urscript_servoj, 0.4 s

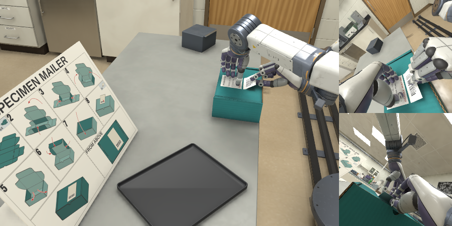R joints 33 5 -72 96 -68 -82 80, 567 51 870, 90 -13 -42, 42 -6 91, 0, tips 15 40 124, 17 53 125, 7 43 68, -10 41 61, -22 40 55. L joints 78 24 -75 69 102 -68 -47, 623 39 867, 0 0 -100, -8 100 0, 34, tips 15 -22 125, 21 -71 125, 4 -71 125, -13 -72 122, -28 -74 109. Torso joints 597. Base. Camera 715 996 1374, 11 -81 -57, -99 -14 0
servoj([0.5677, 0.0895, -1.2575, 1.6840, -1.1832, -1.4337, 1.4046]) # right
rq_move(255) # right
set_thumb([0.015, 0.040, 0.124]) # right
set_index([0.017, 0.053, 0.125]) # right
set_middle([0.007, 0.043, 0.068]) # right
set_ring([-0.010, 0.041, 0.061]) # right
set_little([-0.022, 0.040, 0.055]) # right
servoj([1.3608, 0.4261, -1.3085, 1.2092, 1.7845, -1.1899, -0.8127]) # left
rq_move(166) # left
set_thumb([0.015, -0.022, 0.125]) # left
set_index([0.021, -0.071, 0.125]) # left
set_middle([0.004, -0.071, 0.125]) # left
set_ring([-0.013, -0.072, 0.122]) # left
set_little([-0.028, -0.074, 0.109]) # left
set_torso([0.597])
set_base([0.000, 0.000, 0.0000])

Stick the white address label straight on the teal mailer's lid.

servoj([0.5716, 0.0884, -1.2530, 1.6879, -1.1782, -1.4316, 1.3975]) # right
set_thumb([0.014, 0.040, 0.124]) # right
set_index([0.017, 0.052, 0.125]) # right
set_little([-0.021, 0.040, 0.055]) # right
servoj([1.3525, 0.4216, -1.3102, 1.1995, 1.7824, -1.1869, -0.8209]) # left
rq_move(165) # left
set_base([0.000, 0.000, -0.0002])
